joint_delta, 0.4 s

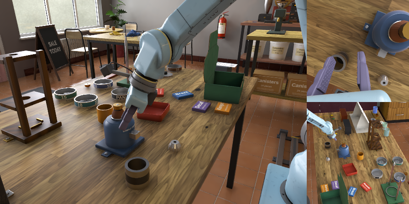R joints -25 15 -10 119 22 26 133, 517 163 138, 38 26 -89, 54 -84 -1, 44. Torso joints 409. Camera 181 581 401, 48 -79 -39, -86 -52 -1

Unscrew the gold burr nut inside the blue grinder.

R389531359428340617730500
